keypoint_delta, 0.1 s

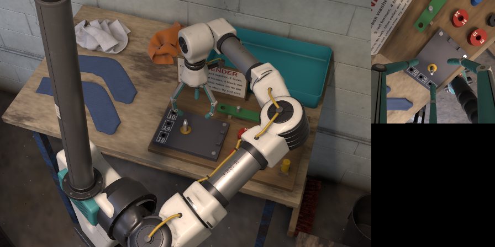R 14 1185 953, 0 100 1, -14 1 -99, 79, tips 0 -46 199, 40 23 200, -39 23 200. Camera 1330, -1 80 60, 100 1 0

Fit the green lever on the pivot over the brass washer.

R557480514503500504497500496t500500500i500501500m500500500
